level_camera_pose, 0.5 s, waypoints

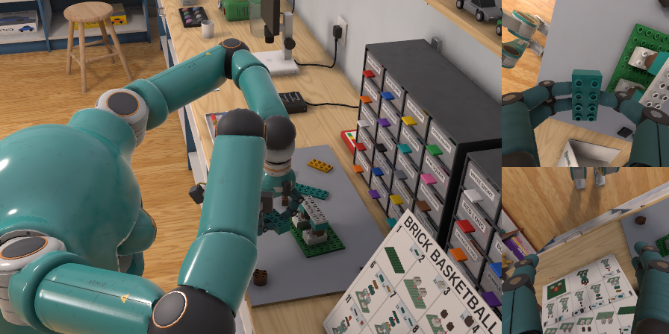R -16 678 729, 0 100 1, 18 -1 98, 126, tips 0 -75 146, 12 74 147, -12 74 147. L 50 867 1040, 1 100 0, 84 0 54, 26, tips 0 22 129, 12 -21 130, -12 -21 130. Base. Camera 955, 0 57 82, 100 1 0
R496669432500600501518499598126t500500500i500500500m500500500 L512717510501600500584500554026t500500500i500500500m500500500 B500500500

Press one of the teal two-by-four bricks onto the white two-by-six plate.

R496670432500600501518499598126 L533712524500600499593500536011t500484492i500513495m500513495
